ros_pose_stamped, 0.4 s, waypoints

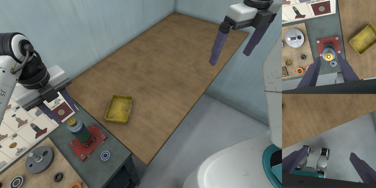R 410 -161 317, 0 0 -100, 0 -100 0, 128. L 435 427 231, 0 0 -100, 48 -88 0, 50. Base. Camera 95 249 658, 61 -16 -78, -31 -95 -6
right_pose: {position: {x: 0.4095, y: -0.1607, z: 0.3167}, orientation: {x: -1.000, y: 0.000, z: 0.000, w: 0.001}}
right_gripper: {position: 0.1280}
left_pose: {position: {x: 0.4352, y: 0.4274, z: 0.2308}, orientation: {x: 0.969, y: 0.249, z: 0.001, w: 0.000}}
left_gripper: {position: 0.0500}
base: {forward: 0.0000, left: 0.0000, turn_left: 0.000}

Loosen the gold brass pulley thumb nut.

right_pose: {position: {x: 0.4096, y: -0.1610, z: 0.3165}, orientation: {x: -1.000, y: 0.000, z: 0.000, w: 0.001}}
left_pose: {position: {x: 0.4321, y: 0.4273, z: 0.1904}, orientation: {x: 0.966, y: 0.257, z: 0.000, w: 0.001}}
base: {forward: -0.0001, left: 0.0000, turn_left: 0.000}
